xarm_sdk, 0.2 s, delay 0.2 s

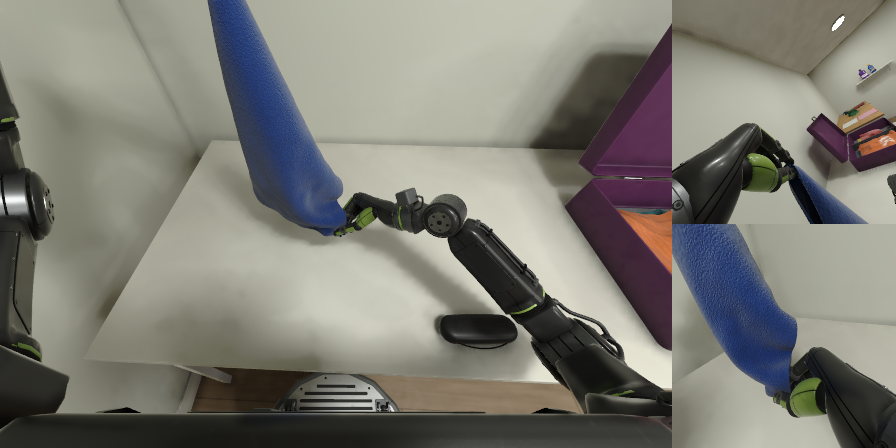R 436 -3 135, -23 74 -63, 94 35 6, 0, tips 15 40 125, 21 52 126, 2 47 125, -13 47 122, -27 49 109. L 480 135 566, 21 -72 -66, -20 63 -75, 0, tips 17 -40 125, 22 -56 127, 4 -44 124, -12 -47 122, -28 -49 109. Base. Head 0 52. Camera 98 1 586, 62 0 -79, 0 -100 0
right.set_servo_cartesian([436.3, -3.3, 135.4, 174.3, -50.9, 114.8])
right.set_gripper_position(0)
right.move_thumb(15.4, 40.3, 124.9)
right.move_index(21.3, 51.8, 126.1)
right.move_middle(2.4, 46.8, 124.6)
right.move_ring(-12.7, 47.2, 121.9)
right.move_little(-27.5, 49.0, 109.4)
left.set_servo_cartesian([480.4, 135.3, 565.6, -131.3, -0.9, -162.9])
left.set_gripper_position(0)
left.move_thumb(16.8, -40.3, 125.2)
left.move_index(21.8, -55.7, 126.9)
left.move_middle(3.7, -43.9, 123.9)
left.move_ring(-12.4, -47.2, 121.9)
left.move_little(-27.7, -48.9, 109.2)
base.move(0.0, 0.0, 0.0)
head.move(0.1, 51.9)

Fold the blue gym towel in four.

right.set_servo_cartesian([440.2, -56.1, 155.3, 172.9, -44.4, 116.6])
right.move_thumb(20.4, 80.4, 101.8)
right.move_index(18.4, 26.7, 113.4)
right.move_middle(5.5, 37.8, 119.3)
right.move_little(-27.1, 49.3, 109.3)
left.set_servo_cartesian([478.6, 163.3, 544.3, -132.5, -0.9, -160.9])
left.move_thumb(20.4, -81.0, 102.0)
left.move_index(18.8, -29.4, 114.3)
left.move_middle(5.5, -35.7, 118.8)
left.move_ring(-12.4, -47.9, 121.9)
left.move_little(-27.6, -48.9, 109.2)
head.move(-0.1, 52.0)
